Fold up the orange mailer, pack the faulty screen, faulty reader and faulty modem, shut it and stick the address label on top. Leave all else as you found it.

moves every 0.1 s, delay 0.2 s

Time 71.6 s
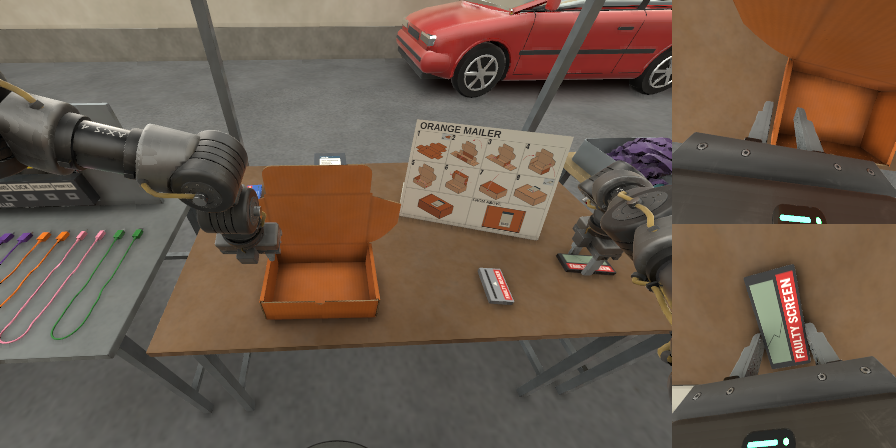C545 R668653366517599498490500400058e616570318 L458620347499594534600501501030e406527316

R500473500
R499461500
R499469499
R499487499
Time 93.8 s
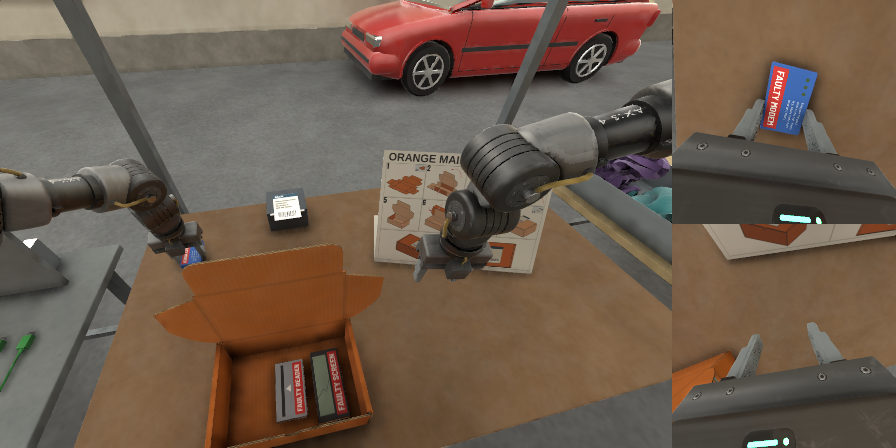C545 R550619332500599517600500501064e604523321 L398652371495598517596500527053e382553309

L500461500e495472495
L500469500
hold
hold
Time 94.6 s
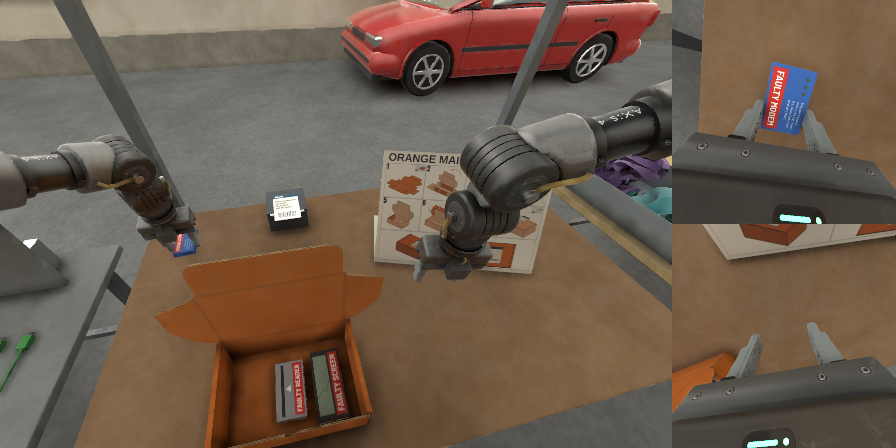C545 R550619332500599517600500501064e604524321 L398640371495599516596500527053e381545308

hold
L500474499
L503451495500501500500
L514449480500507500500
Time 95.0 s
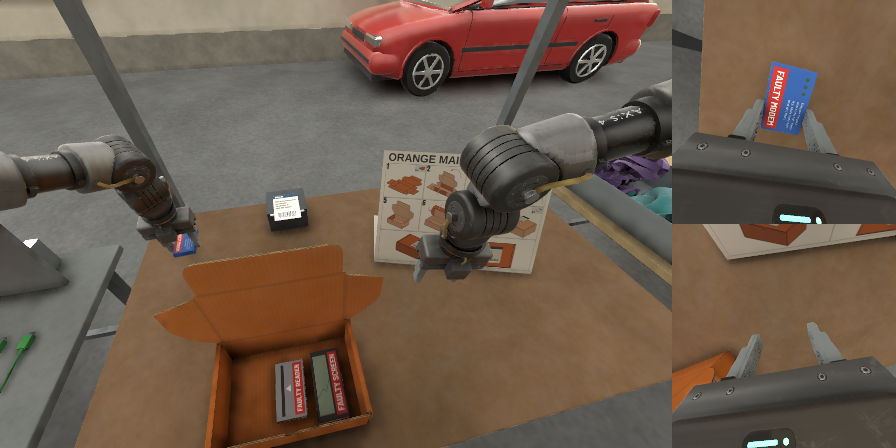C545 R550619332500599517600500501064e604524321 L398639371495599516596500527053e381543307

L526467462500513500500
L533481452500517500500e483480481
L533488453499517500500
L522494469499511500500
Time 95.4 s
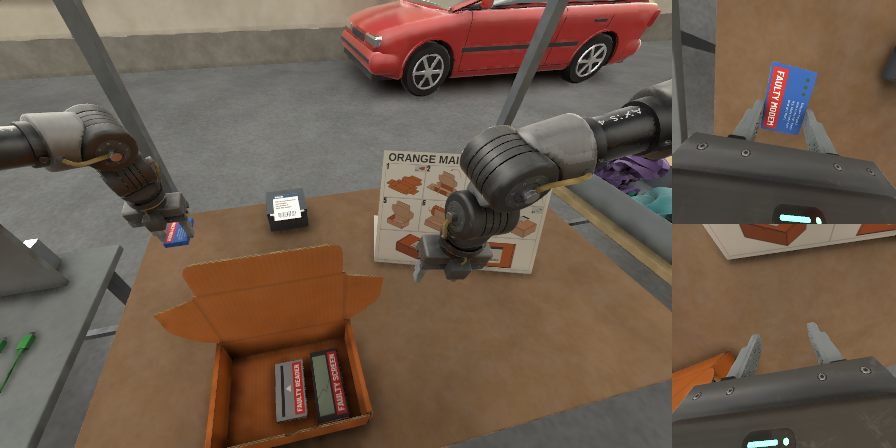C544 R550619332500599517600500501064e604524321 L403623364497598518598500518053e376533302

L510497487
hold
hold
B499500501
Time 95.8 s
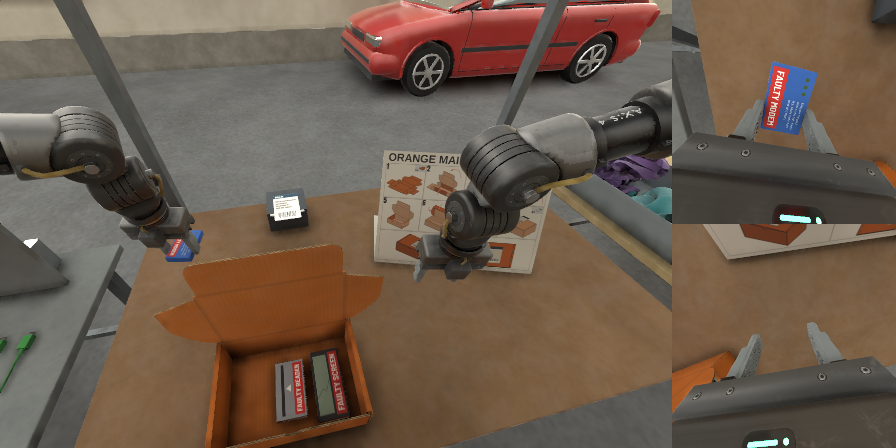C545 R550619332500599517600500501064e604524321 L412619350499598518600500502053e373529298

L500500500 B492500505
B478500513
B462499524
R499497495 L499497494 B449498534
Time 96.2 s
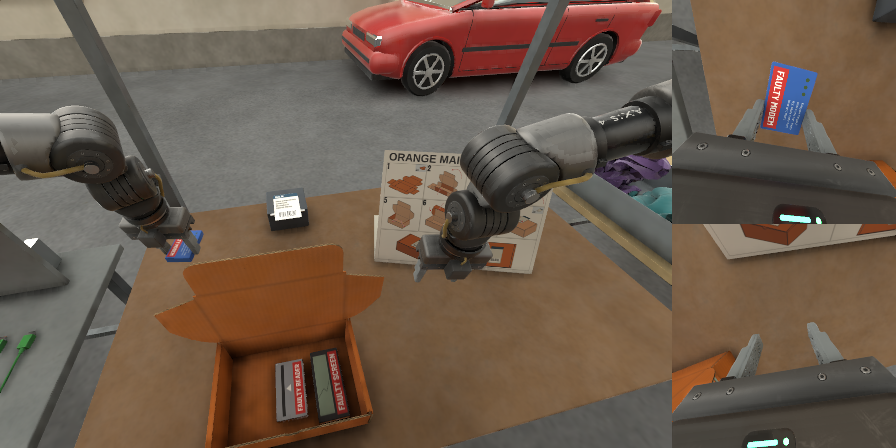C545 R550619332500599517600500501064e604524319 L412620350499599517600500502053e373529295

B442498539
B440498537
B443498534
R502502503 B452498529
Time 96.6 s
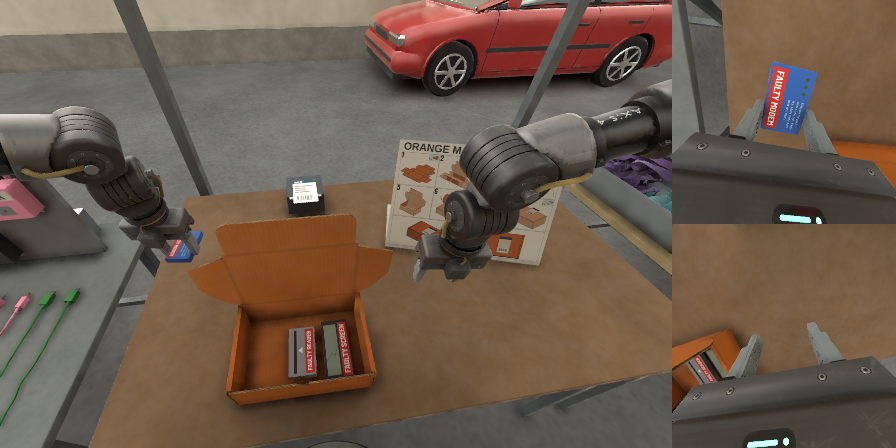C544 R550619332500599517600500501064e604524320 L412619351500598518600500502053e372529294

B465499521
B481499511
R501501502 L500501503
L501502505
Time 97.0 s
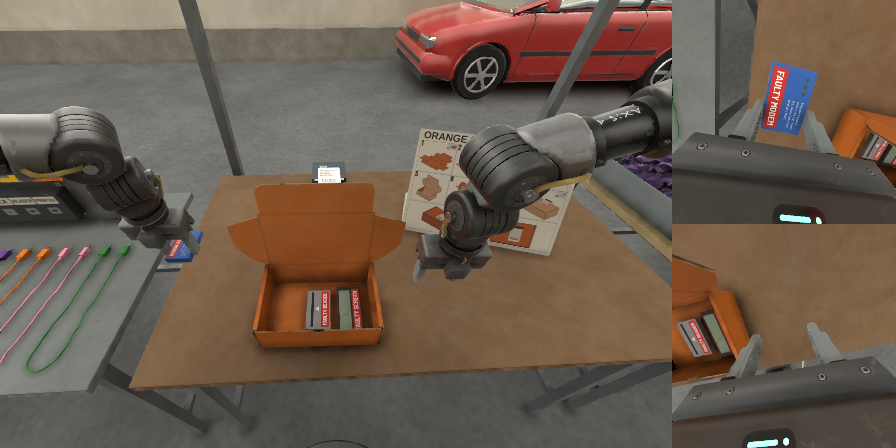C544 R550619333500598518600500501064e604524322 L412619351499598518600500502053e372529298

hold
hold
hold
R499499498
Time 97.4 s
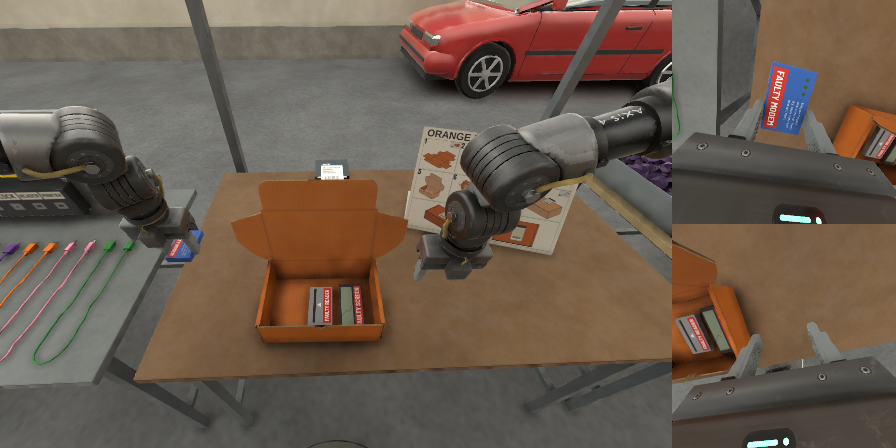C545 R550619332500599517600500501064e604523320 L412620350499599517600500502053e373529297

hold
hold
hold
hold
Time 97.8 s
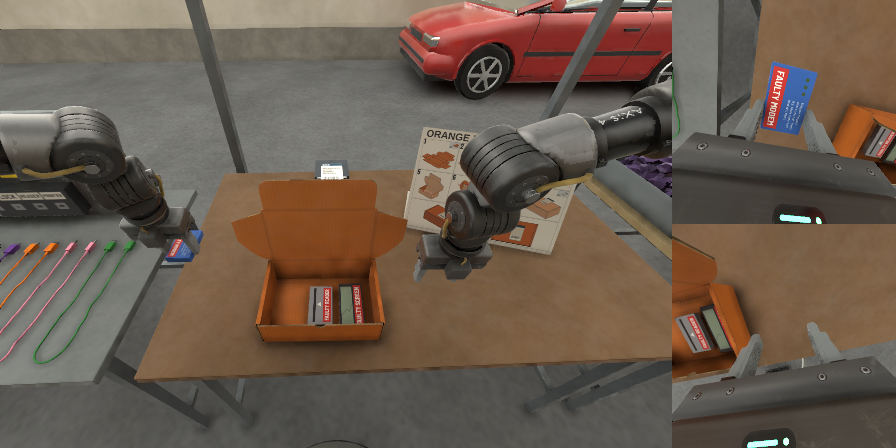C544 R550619332500599517600500501064e604524321 L412619351499598517600500502053e373529298

L516501480 B500500500
L533503463
L548503460
L555502468
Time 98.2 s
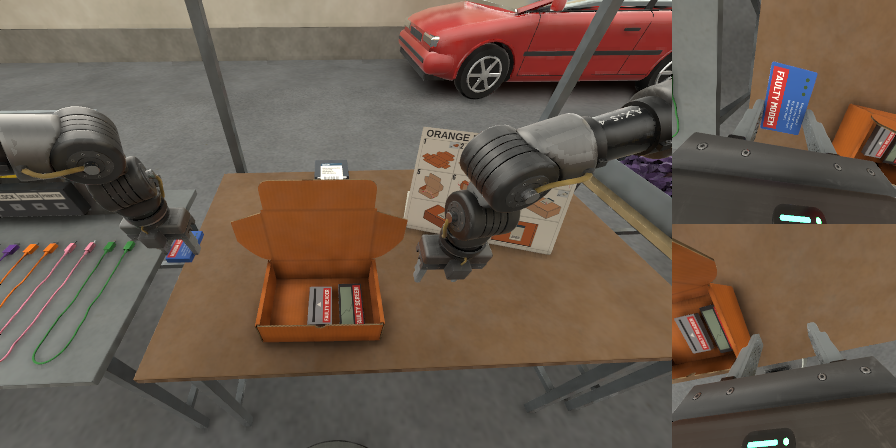C545 R550619332500599517600500501064e605524321 L416620346499598518600500502053e374529298

L560502478e542493528
L562501485e549491529
L562500489e555494528
L563500490500501499500e558497525
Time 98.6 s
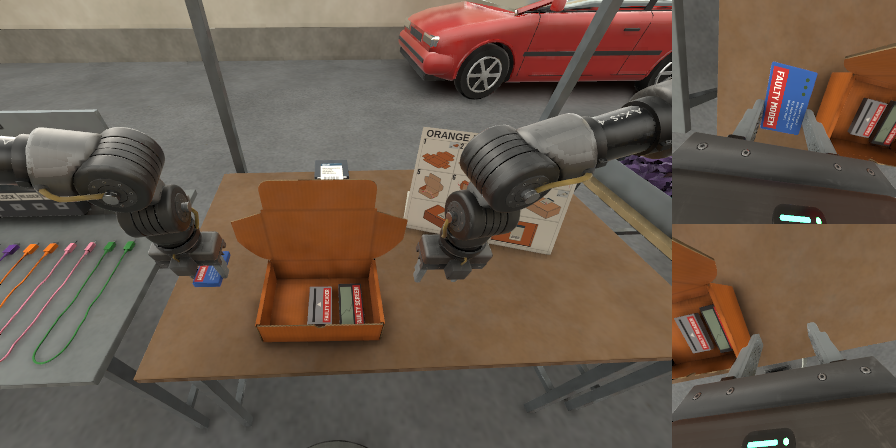C544 R550619332500599517600500501064e604524321 L435621335499598518600501502053e384528306

L562502492
L558506493
L540520495
L521535497
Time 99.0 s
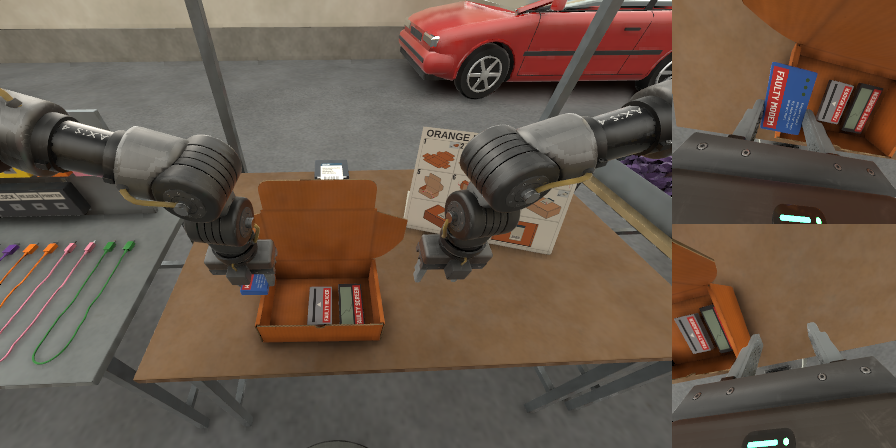C545 R550619332500599517600500501064e604524321 L461621331500598518600500501053e407526316

L506544499
L500546500e508534507
L499541500e504531505
L499535499
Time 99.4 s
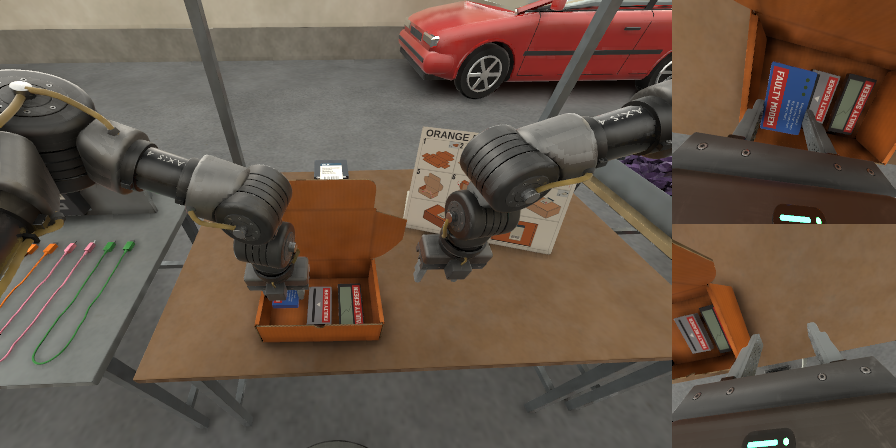C545 R550619332500599517600500501064e604524321 L472634329500599517600500501053e419536321

L500526500
L499518500500500500510
L499509500500500500508
hold
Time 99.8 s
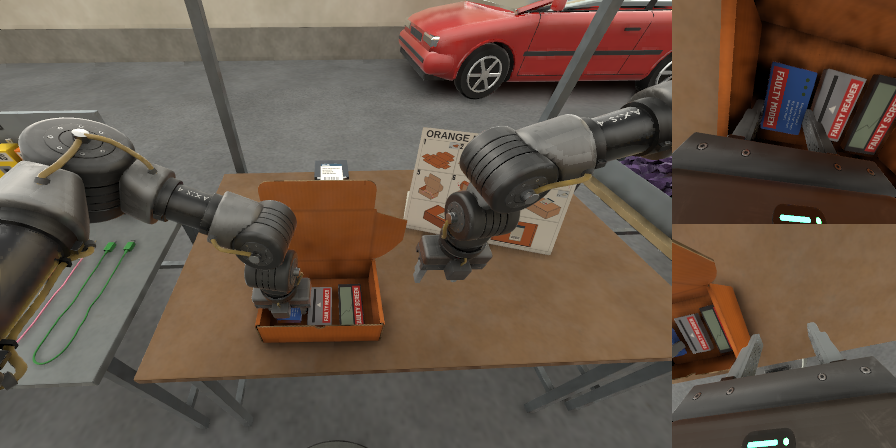C545 R550619332500599517600500501064e604524321 L472650329500598517600500501053e421550323

hold
hold
hold
hold
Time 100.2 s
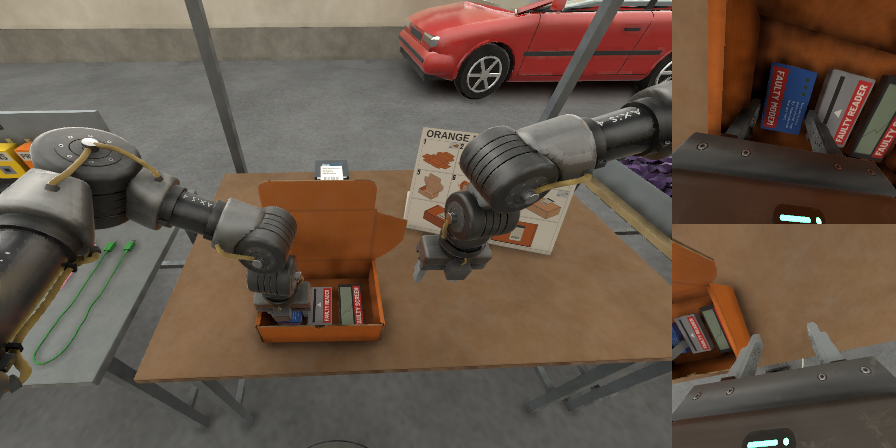C545 R550619332500599517600500501064e604524321 L472651329500598517600500501063e421551323

hold
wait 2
R496492502500490500477 L500473500
R493483504500480500500 L500445500
R491477504500474500500 L499430500e494442491
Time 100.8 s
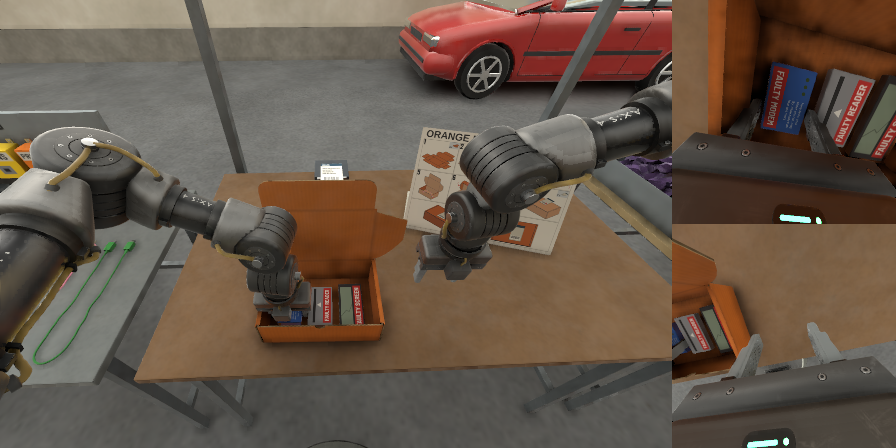C545 R550619332500599517600500501064e604524321 L472651329500598517600500501061e421551323

R490476504500473500500 L497433497500503500500e491444487
R489477505500472500500 L489441495499514501500
R489476506500472500500 L480449494499527501479
R489477506499472499500 L471457497499534500500
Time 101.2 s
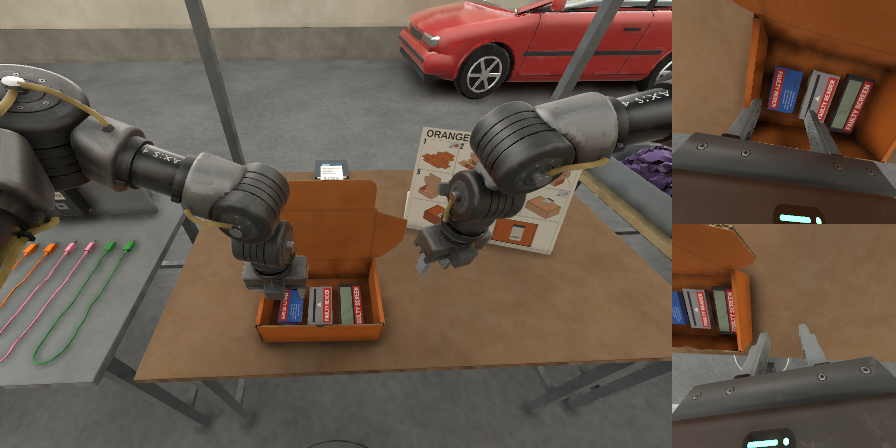C544 R547611334495599516594500533041e606520319 L471627329500598518600500500061e418530320

R489476506499472499500e499487494 L467462503499537500500
R489478506500472500500e498486494 L465466509499537500500
R490480508500472500500 L466469514499538501500
R491482511500472500500 L468471518499538501500
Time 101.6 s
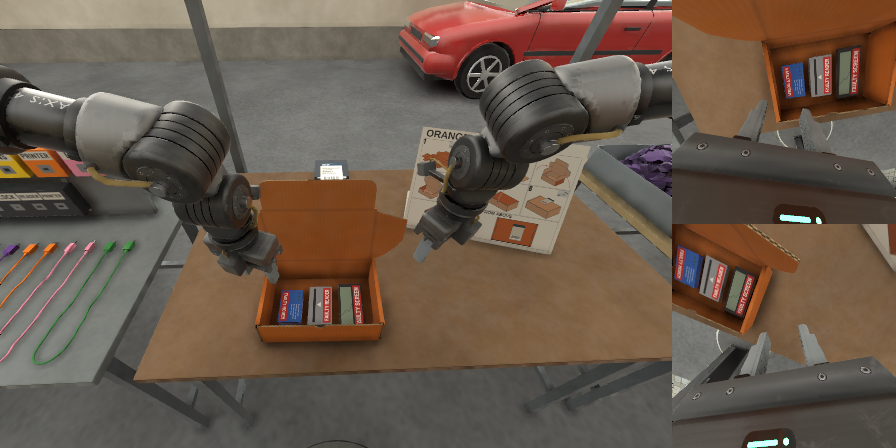C545 R542600336489599511570500571041e607513315 L460606329508599515588500452040e396516308

R490483515500471501500 L471474523500538500500
R488484522500472502500 L479477530500537499500e491491489
R487486529500472503500 L489480536501537498500e506490498
R487489535501472503500 L502485543501538497500
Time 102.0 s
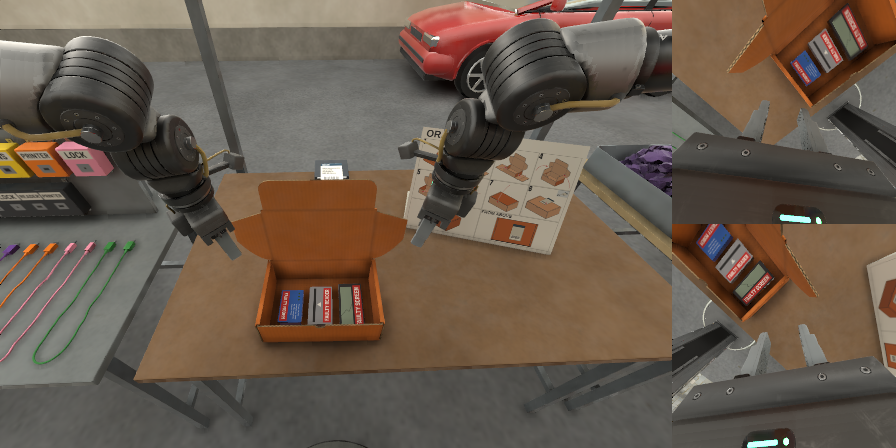C545 R538593341485599506537500593041e604511316 L447595337514599508552500414040e385513300

R489493535501474503500 L510490545501535497500
R493497523501483502500 L509495531501522498500
R497499510 L504498513501509499500
hold
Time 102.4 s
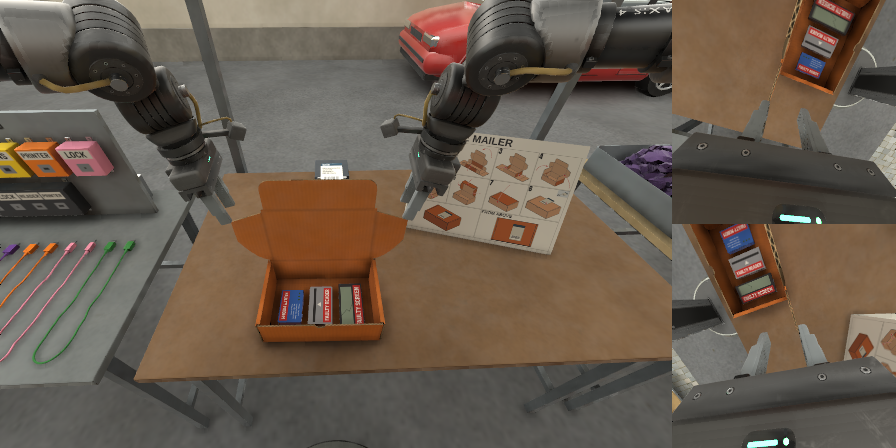C545 R533589353480598500504500600041e598510318 L447589351520598501509499400040e393511304

hold
hold
hold
R501502501
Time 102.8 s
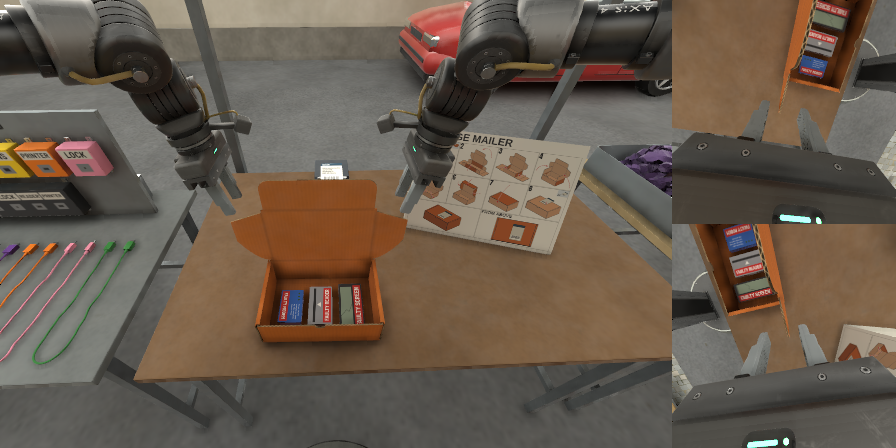C544 R532588356479598500498500600041e597510319 L448589355521598500501500400040e396511305

L501501501
R500500500
hold
hold
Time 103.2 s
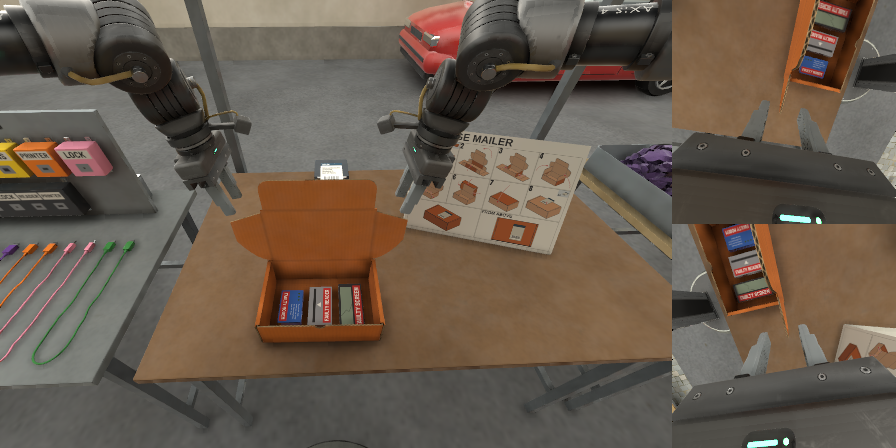C545 R532589356479598500498500600041e597511319 L448589355521598500501500400040e396511305

hold
R500518500500500500490 L500517500500501500490
R501535500500500500473 L499534500500501501474
R501541500 L499541501
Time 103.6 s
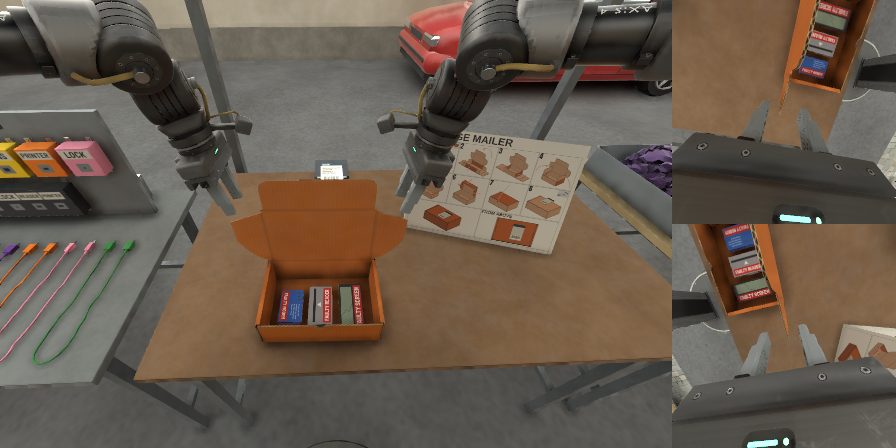C545 R532589356479598500498500600041e597512320 L448589355521598500501500400040e395512306

R501533501500500500474 L500533502500500500472
R500519500 L501518500
L500506499
hold
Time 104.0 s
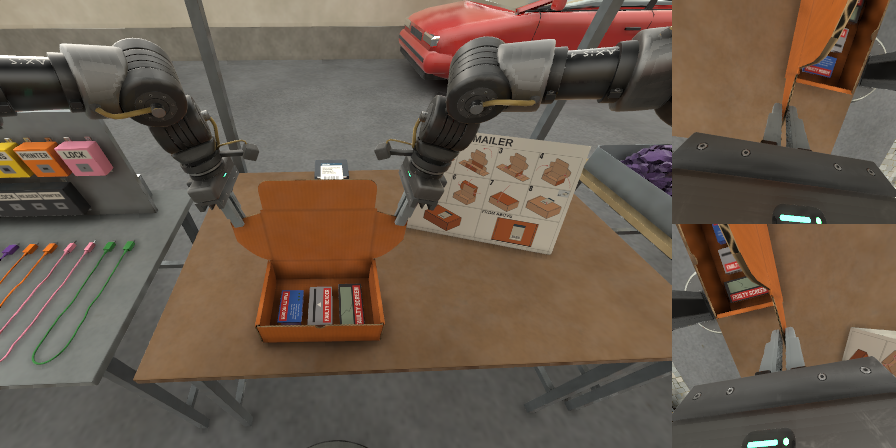C545 R533602356479598500498500600003e597519322 L448603355520598500500499400003e395519308

R500507502499502499500 L500506502500498500500
R500507499499508499500e501501500 L500506500499492500500
R499507495499516500500e504502499 L500506495499484500500
R498507490499525500500e504503499 L502506491500475500500
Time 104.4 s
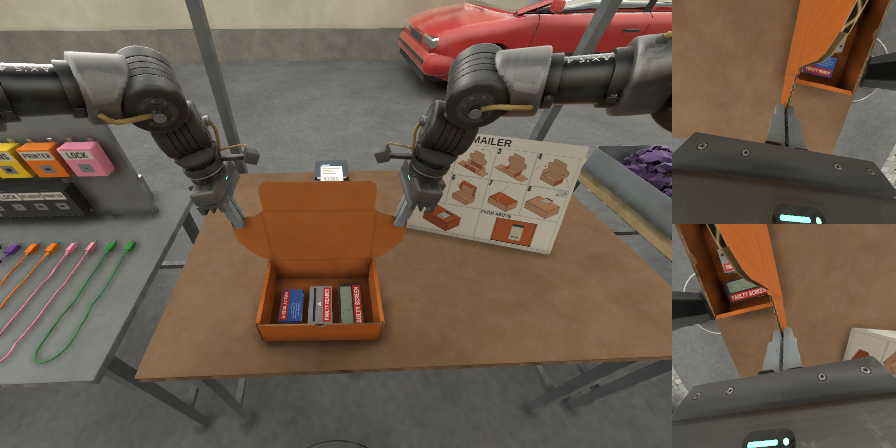C544 R533603357479598500499499600002e597519324 L448603356521598501501501400002e394519310

R497507488499531500500e504503499 L504506488500468500500
R495507487499535499500 L506506488499465500500
R493507487499537499500 L508506488499463500500
R491507488499538499500 L510506489499462500500e505500503
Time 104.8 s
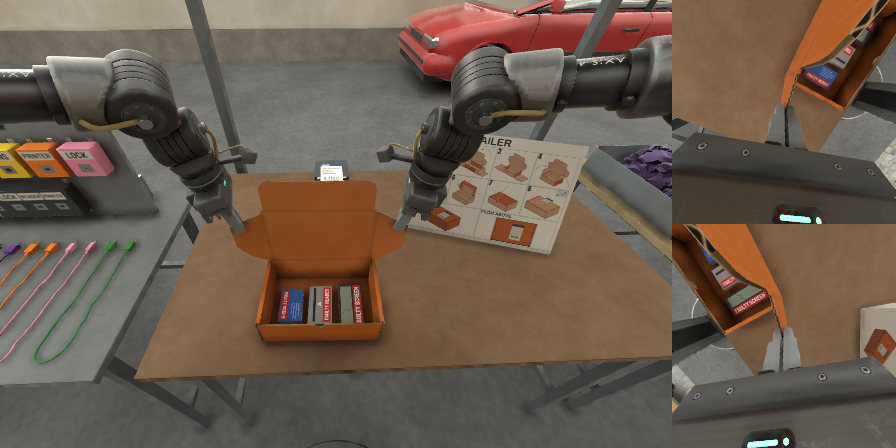C544 R532603352480598508535499594002e600519323 L449603351519598509538501407002e389521308

R489507489498537500500 L511506489499462500500e511497505
R488506491498537500500 L513505491498463500500
R486506493498537500500 L514505493498463500500
R485506495498538499500 L515505495498463500500
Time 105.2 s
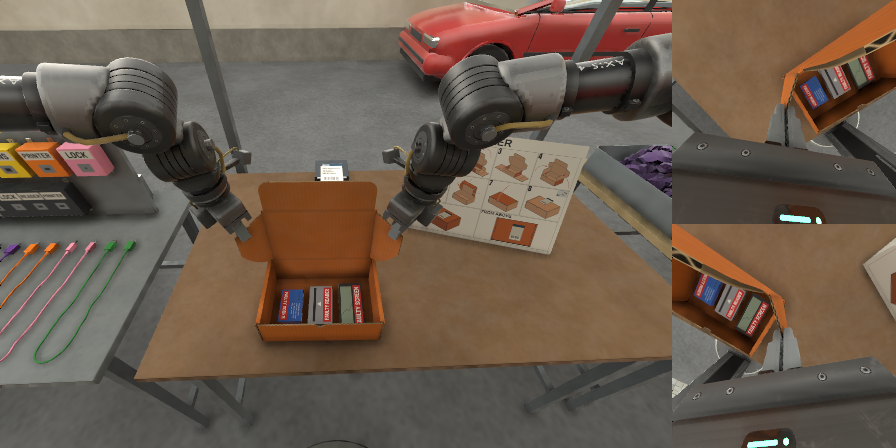C544 R528603347486597518577500564002e594517324 L453603346513597518579501439002e392520309

R484506497498537500500e461488505 L516505497498464500500e534487509
R484506499498537500500e459484502 L517505498498463500500e538485508
R484506500498537500500e460490502 L517505500498463500500e539486507
R484506503498537500500e460492501 L517505502498463500500e540489506
